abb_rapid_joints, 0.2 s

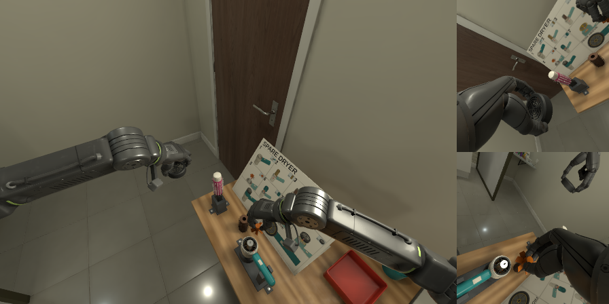R joints 29 49 -53 130 49 -65 7, 380 -85 224, 0 0 -100, 53 85 0, 9, tips 13 27 105, 20 49 105, 5 49 105, -8 35 47, -18 35 43. L joints 71 57 -74 125 52 -66 18, 501 160 342, 24 23 -94, -69 73 0, 52, tips 12 -7 104, 20 -71 106, 5 -72 105, -8 -36 47, -18 -35 42. Torso joints 885. Base. Camera 136 1 759, 72 0 -69, 1 -100 0
T_ROB_R: MoveAbsJ [29.1,48.7,-52.9,130.1,48.8,-64.5,7.2], vmax, fine, tool0;
T_ROB_R: g_MoveTo 9.2;
T_ROB_R: Set_thumb [12.9,27.3,104.7];
T_ROB_R: Set_index [20.0,49.0,105.0];
T_ROB_R: Set_middle [5.1,49.4,105.1];
T_ROB_R: Set_ring [-8.3,35.5,47.4];
T_ROB_R: Set_little [-18.4,35.1,43.3];
T_ROB_L: MoveAbsJ [70.9,56.9,-74.1,124.6,52.0,-66.0,17.7], vmax, fine, tool0;
T_ROB_L: g_MoveTo 52.3;
T_ROB_L: Set_thumb [12.3,-6.6,104.3];
T_ROB_L: Set_index [20.0,-71.4,105.5];
T_ROB_L: Set_middle [5.3,-71.5,105.3];
T_ROB_L: Set_ring [-8.5,-35.9,47.2];
T_ROB_L: Set_little [-18.1,-35.1,42.3];
Set_torso [884.7];
Set_base [0.0,0.0,0.0];

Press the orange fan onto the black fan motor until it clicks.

T_ROB_R: MoveAbsJ [25.4,46.2,-56.2,126.5,43.4,-60.5,5.2], vmax, fine, tool0;
T_ROB_R: g_MoveTo 0.0;
T_ROB_R: Set_thumb [13.8,36.2,102.4];
T_ROB_R: Set_index [19.1,44.3,103.4];
T_ROB_R: Set_middle [5.0,45.6,103.5];
T_ROB_R: Set_ring [-8.3,35.6,47.1];
T_ROB_R: Set_little [-18.1,34.9,43.5];
T_ROB_L: g_MoveTo 37.6;
T_ROB_L: Set_thumb [13.6,-26.6,102.2];
T_ROB_L: Set_index [19.2,-62.2,104.5];
T_ROB_L: Set_middle [5.2,-61.1,103.2];
T_ROB_L: Set_ring [-8.6,-36.1,47.2];
T_ROB_L: Set_little [-17.8,-35.2,42.2];
Set_base [-0.1,-0.2,0.0];
